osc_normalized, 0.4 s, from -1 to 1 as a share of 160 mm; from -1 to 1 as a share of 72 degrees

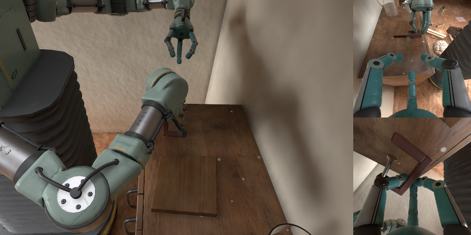R 505 -47 116, 2 50 -86, -100 0 -2, 10, tips 0 -20 148, 5 8 142, -6 8 143. L 566 174 206, -6 -85 -53, -87 -21 44, 45, tips 0 30 147, 26 -15 147, -26 -15 146. Camera 469 -588 647, 10 71 -70, 99 -6 8

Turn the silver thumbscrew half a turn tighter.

[0.071, -0.451, -0.087, -0.105, -0.017, 0.000, 1.00, 0.000, 0.000, 0.000, 0.000, 0.000, 0.000, 0.000, 0.000, 0.000, 0.005, 0.007, 0.006, 0.000, 0.000, 0.000, 0.37, 0.000, 0.000, 0.000, 0.000, 0.000, 0.000, 0.000, 0.000, 0.000]
